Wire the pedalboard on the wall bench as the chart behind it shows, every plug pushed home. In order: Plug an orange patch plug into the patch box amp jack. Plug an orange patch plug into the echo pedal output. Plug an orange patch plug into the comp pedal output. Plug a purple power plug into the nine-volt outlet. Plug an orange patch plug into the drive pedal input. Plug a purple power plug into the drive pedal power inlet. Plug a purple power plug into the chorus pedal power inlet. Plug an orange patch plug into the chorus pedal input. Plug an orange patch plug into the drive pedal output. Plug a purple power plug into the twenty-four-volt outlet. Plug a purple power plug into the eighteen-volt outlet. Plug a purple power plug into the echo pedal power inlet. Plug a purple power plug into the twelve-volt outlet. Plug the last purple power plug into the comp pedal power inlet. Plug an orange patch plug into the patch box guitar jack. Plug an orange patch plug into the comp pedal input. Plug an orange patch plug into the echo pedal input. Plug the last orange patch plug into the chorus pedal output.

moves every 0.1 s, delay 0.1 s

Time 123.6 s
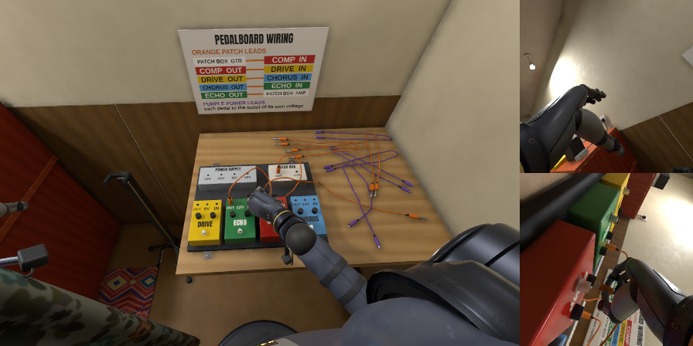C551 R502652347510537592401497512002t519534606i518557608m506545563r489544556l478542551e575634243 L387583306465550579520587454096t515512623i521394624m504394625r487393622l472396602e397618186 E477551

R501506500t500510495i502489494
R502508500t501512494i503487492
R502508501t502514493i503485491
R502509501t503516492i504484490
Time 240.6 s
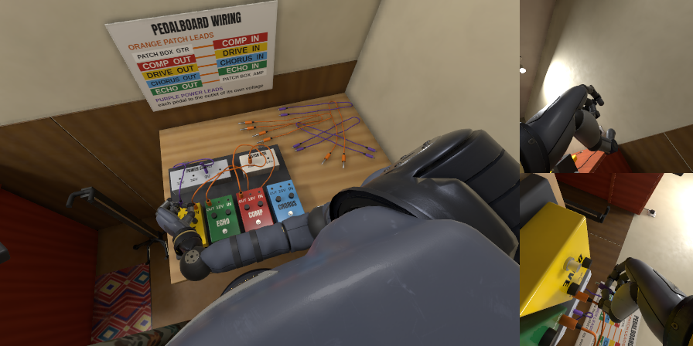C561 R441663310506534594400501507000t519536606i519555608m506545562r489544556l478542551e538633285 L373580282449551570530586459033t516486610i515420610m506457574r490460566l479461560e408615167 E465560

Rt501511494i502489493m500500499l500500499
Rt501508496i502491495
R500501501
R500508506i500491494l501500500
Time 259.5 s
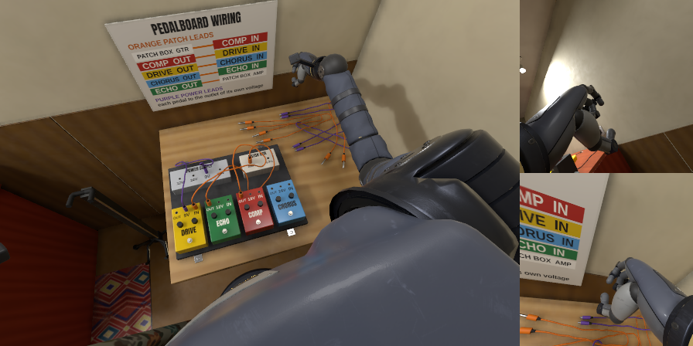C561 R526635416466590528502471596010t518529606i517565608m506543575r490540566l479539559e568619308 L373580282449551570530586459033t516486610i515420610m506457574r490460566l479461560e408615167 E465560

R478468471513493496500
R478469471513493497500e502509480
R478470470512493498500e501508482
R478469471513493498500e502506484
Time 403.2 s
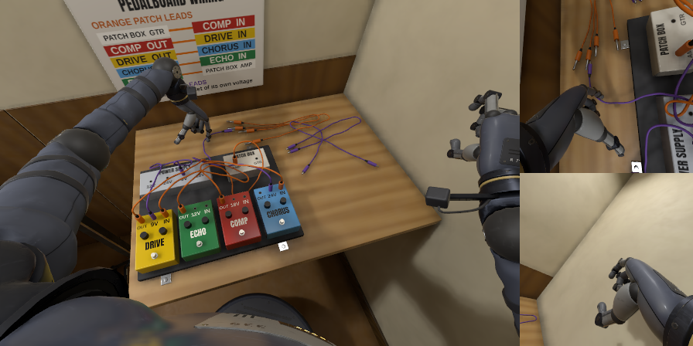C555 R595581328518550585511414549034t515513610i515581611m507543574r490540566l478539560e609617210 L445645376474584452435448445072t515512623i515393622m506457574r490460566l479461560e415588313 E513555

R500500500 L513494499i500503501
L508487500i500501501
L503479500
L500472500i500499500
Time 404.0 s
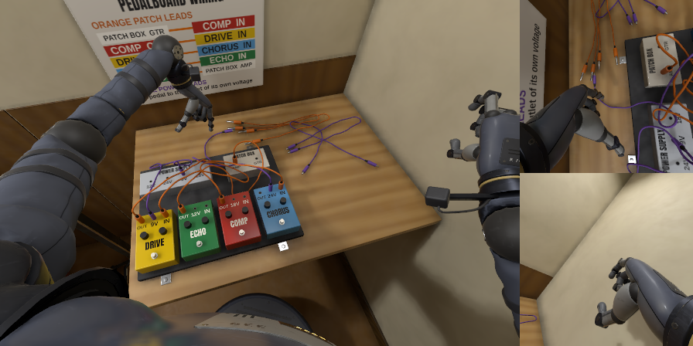C555 R594581328518550585511413549034t515513610i515581611m507543574r490540566l478539560e609617210 L448632376474584452435448445071t515512623i515394624m506457574r490460566l479461560e414584315 E513555

hold
hold
hold
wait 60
B500500506
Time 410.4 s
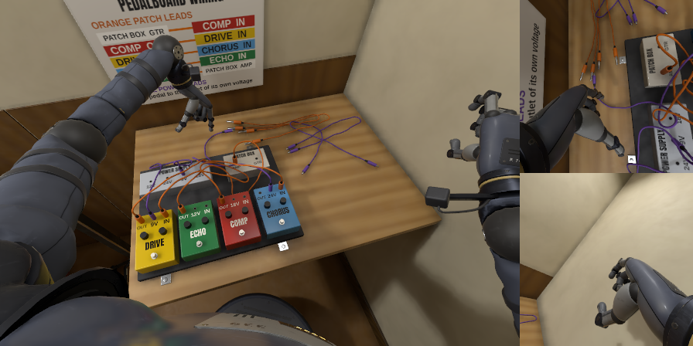C555 R594581328518550585511414549034t515513610i515581611m507543574r490540566l478539560e609617210 L448632376474584452435448445071t515512623i515394624m506457574r490460566l479461560e414584315 E513555

B500500519
R499500500 L498500500 B500500535
R498499501 B500500548
R497499501 L497500499 B500500558
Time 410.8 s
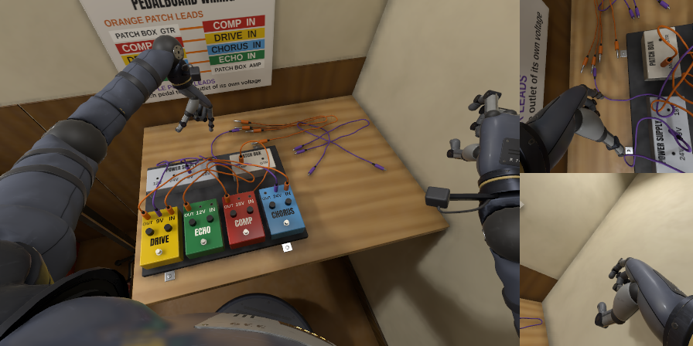C555 R594581328518550585511414549034t515513610i515581611m507543574r490540566l478539560e608617212 L448632376473583452435448445071t515512623i515394623m506457574r490460566l479461560e412584313 E513555

B500500566
L499500499 B500500571
R500500500 B500500572
B500500570
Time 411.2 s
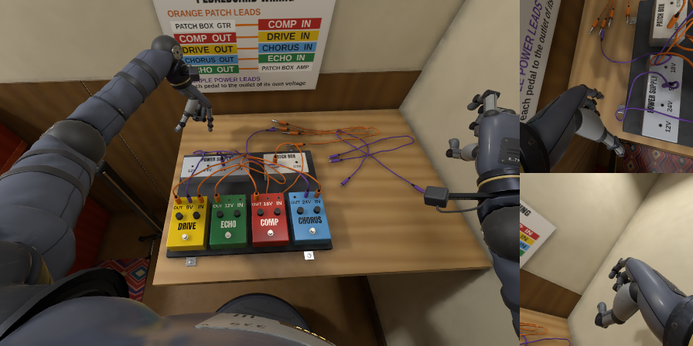C555 R594581328518550585511414549034t515513610i515581611m507543574r490540566l478539560e609617210 L448632376474583452435448445071t515512623i515394624m506457574r490460566l479461560e414584315 E513555

B500500565
B500500557
B500500546
R501500499 L502499500 B500500532
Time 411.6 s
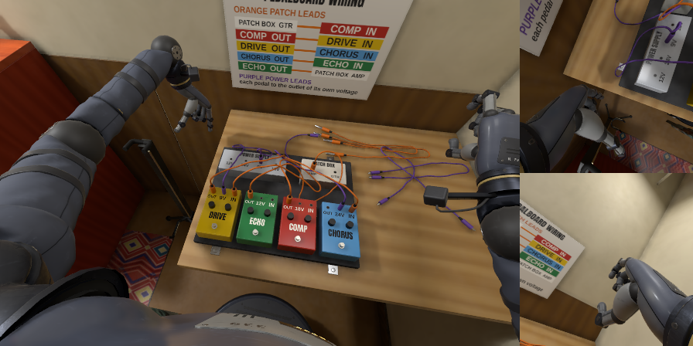C555 R594581328518550584511414549034t515513610i515581611m507543574r490540566l478539560e609618212 L448632376474584452435448445071t515512623i515394624m506457574r490460566l479461560e413584313 E513555

B500500518
R502500499
R502500498 L502500500
hold
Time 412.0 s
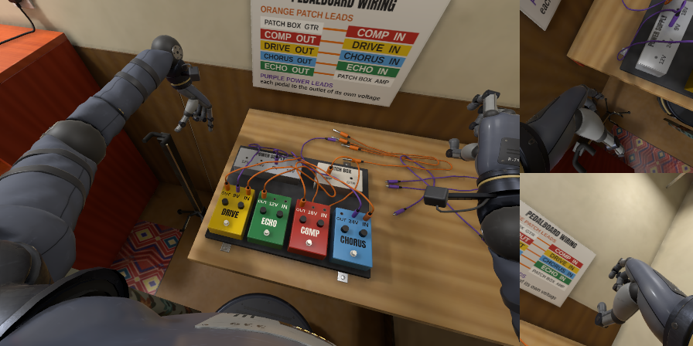C555 R594581328518550584511414549034t515513610i515581611m507543574r490540566l478539560e609617210 L448632376474584452435448445071t515512623i515394624m506457574r490460566l479461560e414584315 E513555

hold
hold
hold
hold
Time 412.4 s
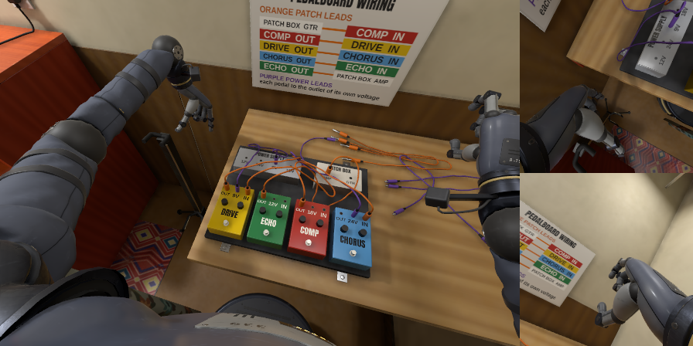C555 R594581328518550585511414549034t515513610i515581611m507543574r490540566l478539560e609617210 L448632376474583452435448445071t515512623i515394624m506457574r490460566l479461560e414584315 E513555

hold
E496499
E476494
E445487
E416480
E403476
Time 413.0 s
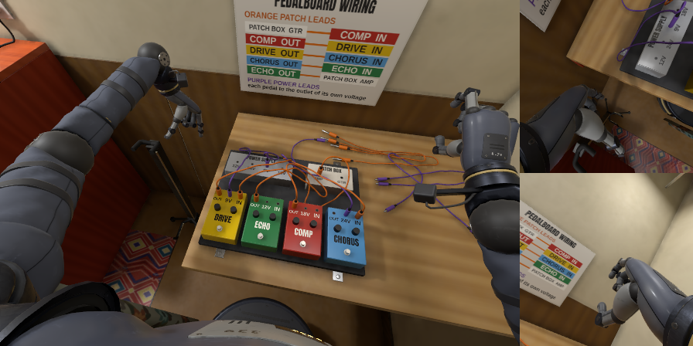C553 R580581339507550586504414550034t515513610i515581611m507543574r490540566l478539560e610618224 L429633367480584449443448437071t515512623i515394624m506457574r490460566l479461560e403585302 E505553

E411478
E439485
hold
hold
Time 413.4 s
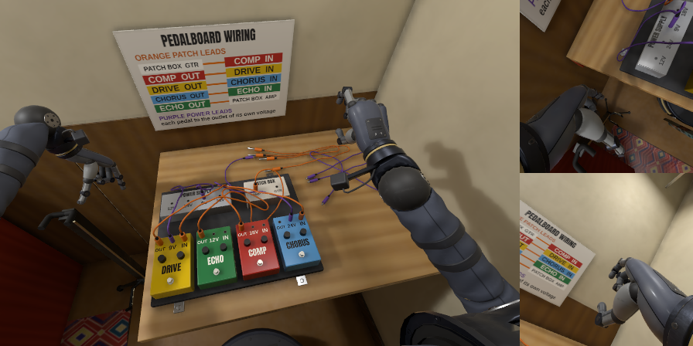C549 R537583359477550583487414548034t515513610i515581611m507543574r490540566l478539560e605620261 L385635334499584445468448421071t515512623i515394624m506457574r490460566l479461560e384587264 E485548

hold
hold
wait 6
L503499503501499500500
L509496511502497501500
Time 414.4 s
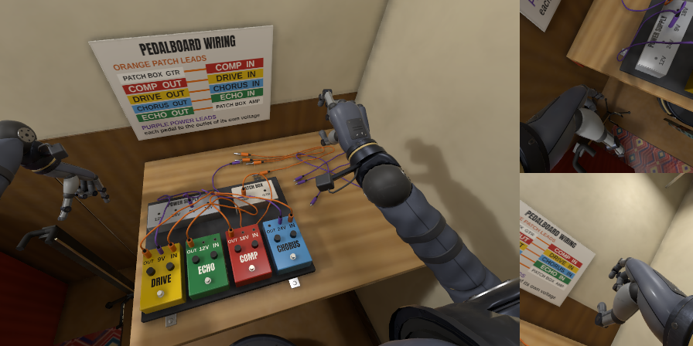C548 R534584360475550583486414548034t515513610i515581611m507543574r490540566l478539560e604620264 L383635331501584445470448420071t515512623i515394624m506457574r490460566l479461560e383587261 E484548

L518491522503494501500e507493512
L528486533505490501500e510489517
L538480542508487501500e514489522
L547475549510485501500e519487525
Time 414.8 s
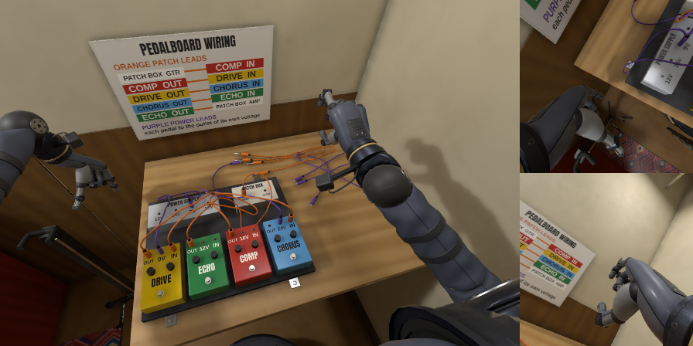C548 R534584360475550583486414548034t515513610i515581611m507543574r490540566l478539560e604620264 L390631340505586449478451415071t515512623i515394624m506457574r490460566l479461560e386584266 E484548

L554468553512483500500e522482528
L561461554514482498500e523478527
L567456553515482496500e526475527
L570452549515482494500e529474526
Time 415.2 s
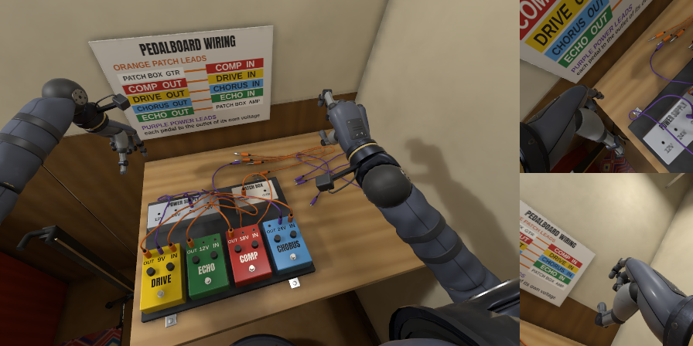C548 R534584360475550583486414548034t515513610i515581611m507543574r490540566l478539560e604620264 L417616366517594470503469405071t515512623i515394623m506457574r490460566l479461560e398574281 E484548

L570451543516484493500e528472523
L568452536515486492500e528473519
L564454528514488491500e527476516
L556459521512490491500e524479512
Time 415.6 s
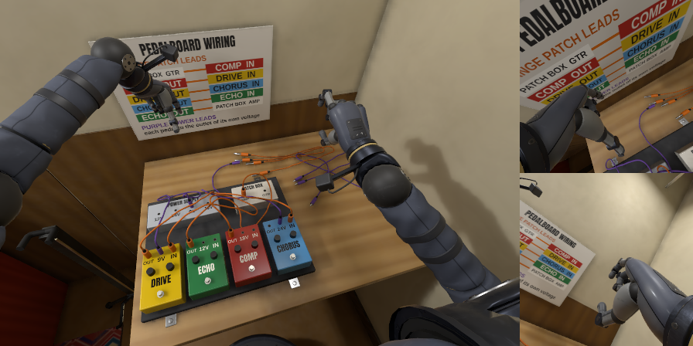C548 R534584360475550583486414548034t515513610i515581611m507543574r490540566l478539560e604620264 L444597384529595494521487403071t515512623i515394623m506457574r490460566l479461560e408564289 E484548

L547465515510493492500e519481509
L536474510508495493500e514484505
L523483505505497495500
L510492502
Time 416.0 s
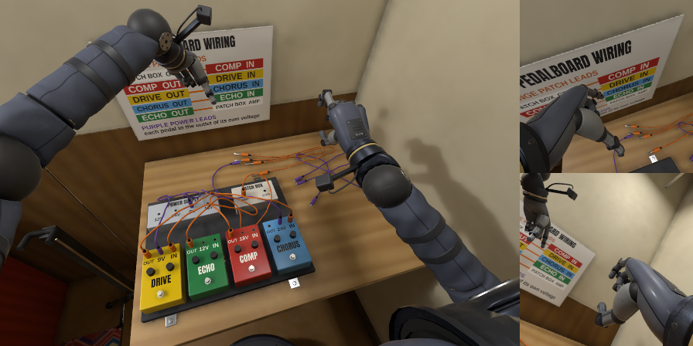C548 R534584360475550583486413548034t515513610i515581611m507543574r490540566l478539560e604620264 L466582392540591512532499405071t515512623i515394623m506457574r490460566l479461560e417556293 E484548

hold
hold
hold
hold
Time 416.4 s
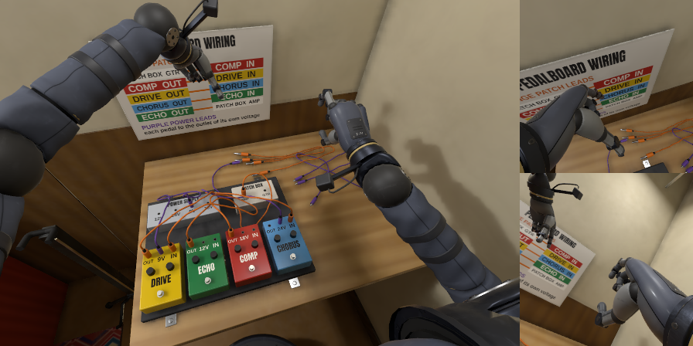C548 R534583360475550583486414548034t515513610i515581611m507543574r490540566l478539560e604620264 L468580393541590514533500406071t515512623i515394623m506457574r490460566l479461560e418555293 E484548

hold
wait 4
R500503500e500503500 L500503500e499503500
R500510500e500510500 L500509500e499509500
R500517500e500517500 L500517500e499516500
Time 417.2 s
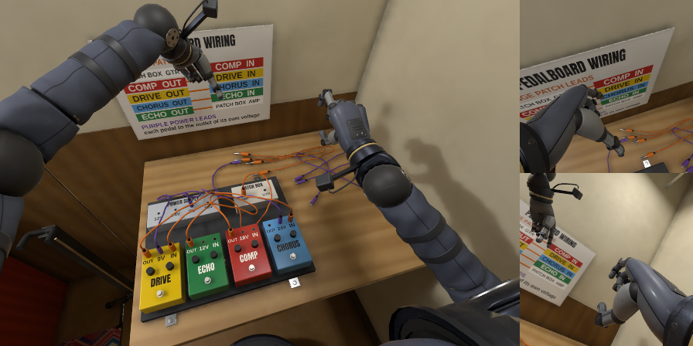C548 R534584360475550583486414548034t515513610i515581611m507543574r490540566l478539560e604620264 L468580393541590514533500405071t515512623i515394623m506457574r490460566l479461560e418555293 E484548

R500522500e499521499 L500522500e499521500
R500526500e498524496 L500526500e499525500
R500525500e498523496 L500525500e499524500
R500522499e499521498 L500522500e499521500
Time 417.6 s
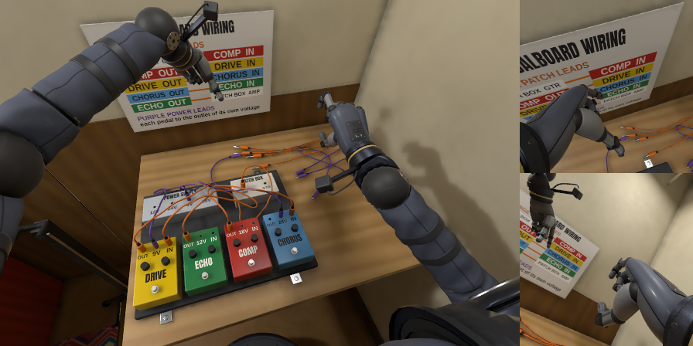C548 R534585360475550583486414548034t515513610i515581611m507543574r490540566l478539560e603620263 L468581393541590514533500405071t515512623i515394623m506457574r490460566l479461560e418554293 E484548

R500520499e500520500 L500520500e500520500
R500520500e500520501 L500519500e500521500
R500519500e500520501 L500519500e500520500
R499519500e500520501 L500519500e499520500
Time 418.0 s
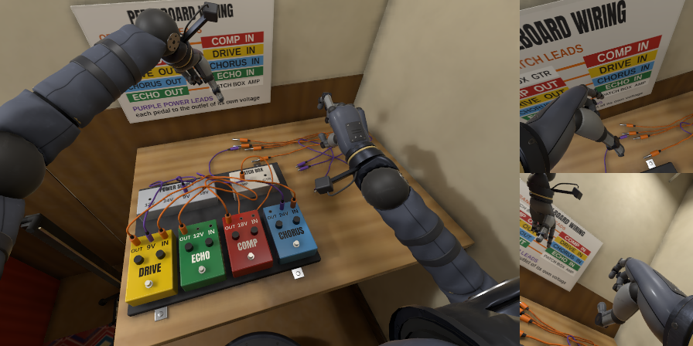C548 R534585360475550583486414548034t515513610i515581611m507543574r490540566l478539560e603620262 L468581393541590514533500406071t515512623i515394623m506457574r490460566l479461560e418555293 E484548

R499519500e500520501 L500520499e499520500
R500519500e501520500 L500520499e499520500
R500519500e501519500 L500519500e500520500
R500519500e501519500 L500518500e500519500
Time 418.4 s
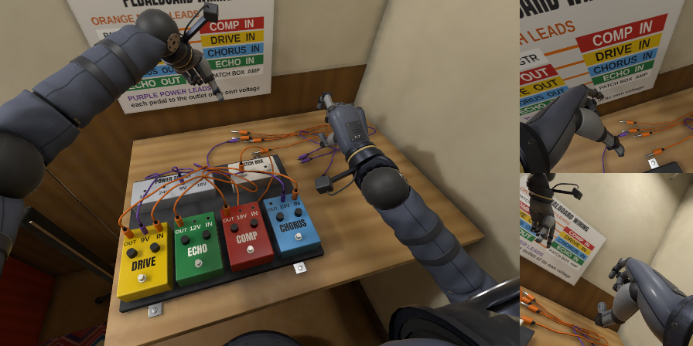C548 R534585360475550583486413548034t515513610i515581611m507543574r490540566l478539560e603621262 L468581393541590514533500406071t515512623i515394623m506457574r490460566l479461560e418556293 E484548

R500516499e502518503 L500516500e500517500
R500509499e503513505 L500509500e501512500
R500503500
hold
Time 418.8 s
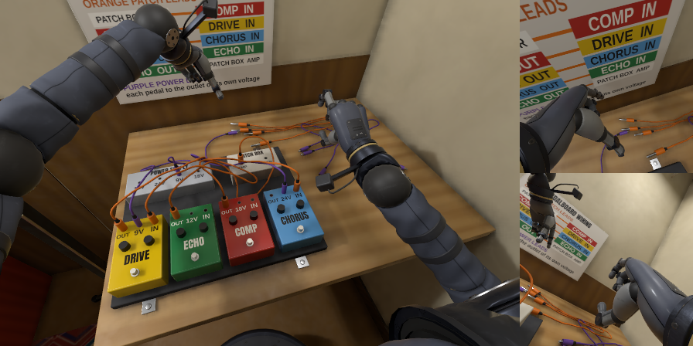C548 R534583360475550583486414548034t515513610i515581611m507543574r490540566l478539560e604620264 L468579393542590514533500406071t515512623i515394623m506457574r490460566l479461560e418555293 E484548

hold
hold
hold
R500500500
hold
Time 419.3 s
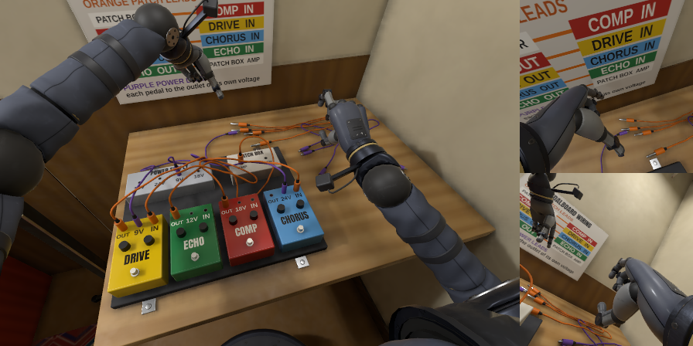C548 R534584360475550583486414548034t515513610i515581611m507543574r490540566l478539560e604620264 L468580393541590514533500405071t515512623i515394623m506457574r490460566l479461560e418555293 E484548

hold
L499513500t500489502i500514502
L499526500t500485502i500518499
L499538500500499500500i500516496
L499544500i500512486
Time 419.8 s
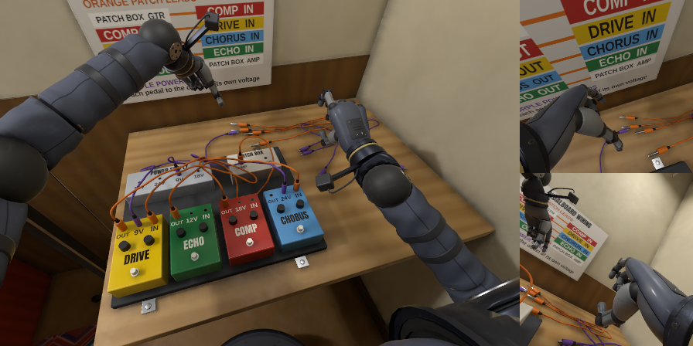C548 R534584360475550583486414548034t515513610i515581611m507543574r490540566l478539560e604620264 L468590393541590514533500406050t516499626i515412623m506457574r490460566l479461560e417560293 E484548

L500547500i501511485
L500546500t499500497i501510488e499521497
L500537500t500496494i502510495
L499526500t500491486i501510499
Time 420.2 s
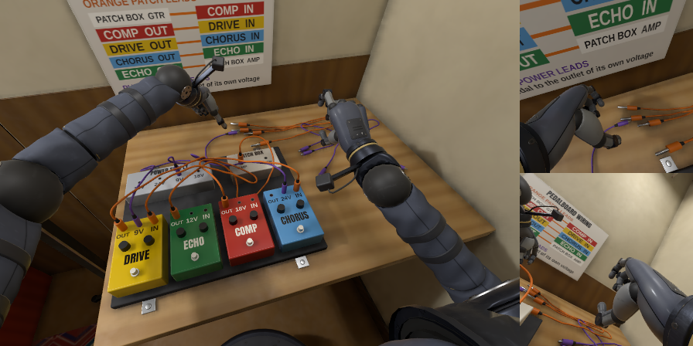C548 R534584360475550583486414548034t515513610i515581611m507543574r490540566l478539560e604620264 L468607393541590514533500406040t515496624i516424608m506457574r490460566l479461560e417568292 E484548

L499514499t501489483i501505500
Lt500490487i500505500
L500500500t501491494i501504500
Lt501490498i500504500
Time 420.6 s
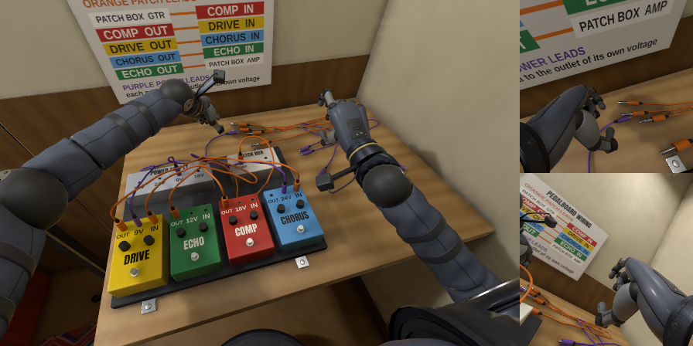C548 R534583360475550583486414548034t515513610i515581611m507543574r490540566l478539560e604620264 L468612393541590515533500406023t516483607i517432608m506457574r490460566l479461560e417572292 E484548

Lt500494499i500502499
Lt500493497i501508496m500500498r500499498l500499498
Lt500498500i500501500m500500501r500500501l501500500
Lt501498500i500499501m500500501r500500501
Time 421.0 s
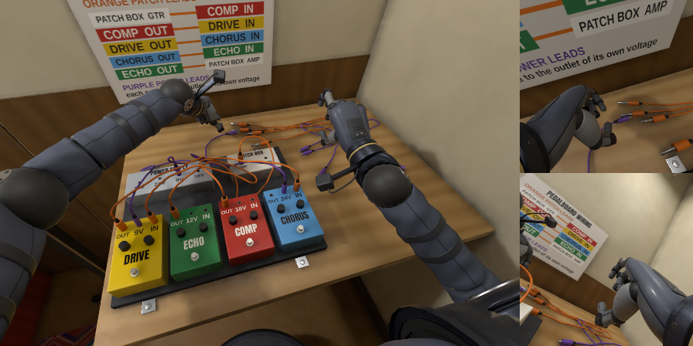C548 R534584360475550583486414548034t515513610i515581611m507543574r490540566l478539560e604620264 L468612393541590515534500406011t516473605i518438606m506457573r490460565l478461559e417572292 E484548

L502502500500498500500i500499501r500500501l500500501
L506508502501492500500i500498501
L511513504501487500500t500498500
L513514504500486500500
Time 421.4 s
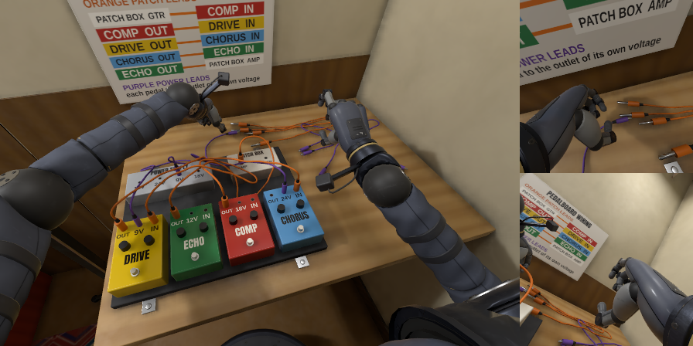C548 R534584360475550583486414548034t515513610i515581611m507543574r490540566l478539560e604620264 L471615394540590520543500410011t517472606i518436608m506457574r490460566l478461560e420573293 E484548

L511514504500488500500
L509518503500493500500
L507519502
L505514501
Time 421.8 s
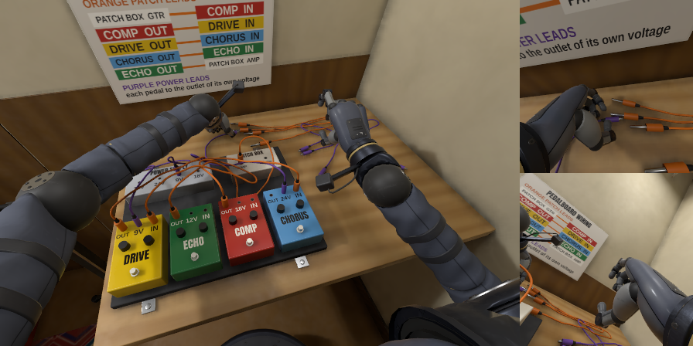C548 R534584360475550583486414548034t515513610i515581611m507543574r490540566l478539560e604620264 L474622395537590523553500415010t517471606i518435608m506457574r490460566l478461560e426575294 E484548

L503508501
L502505500
L500503500
L500502500t500501501
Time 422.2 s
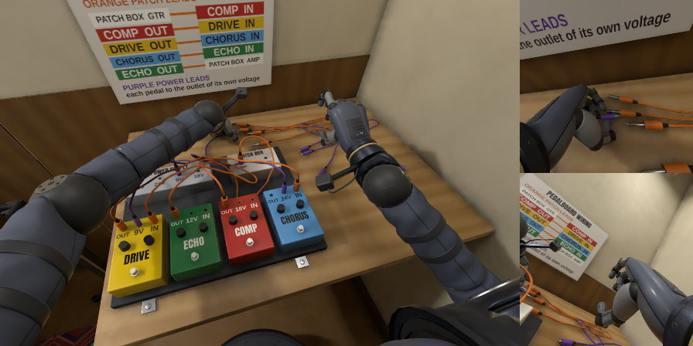C548 R534583360475550583486413548034t515513610i515581611m507543574r490540566l478539560e604620264 L475625396537590524553500415010t517470606i518435608m506457574r490460566l478461560e429577294 E484548

hold
Li499500500
hold
Lt500496501i500505500
hold
Lt500496500i501505500
Lt500497500i501505500
